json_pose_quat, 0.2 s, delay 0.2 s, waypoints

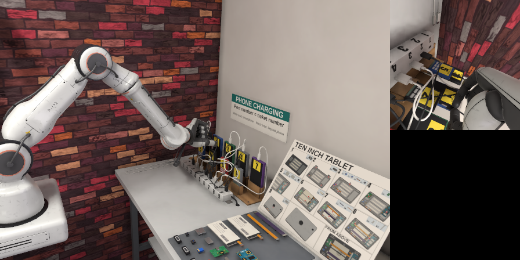R 858 167 162, 95 -12 -30, 13 99 1, 0, tips 24 56 154, 27 78 157, 9 64 89, -14 61 79, -32 60 71. Base. Camera 134 -944 662, 46 83 -32, 88 -48 3
{"arm": {"position": [0.858, 0.167, 0.162], "rotation": [0.591, 0.058, 0.804, -0.034], "gripper": 0.000, "thumb": [0.024, 0.056, 0.154], "index": [0.027, 0.078, 0.157], "middle": [0.009, 0.064, 0.089], "ring": [-0.014, 0.061, 0.079], "little": [-0.032, 0.060, 0.071]}, "base": [0.000, 0.000, 0.000]}

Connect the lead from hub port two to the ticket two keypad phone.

{"arm": {"position": [0.861, 0.168, 0.156], "rotation": [0.546, 0.049, 0.835, -0.047], "thumb": [0.026, 0.068, 0.148], "index": [0.028, 0.066, 0.149], "middle": [0.009, 0.064, 0.088], "ring": [-0.015, 0.062, 0.079], "little": [-0.031, 0.060, 0.072]}}
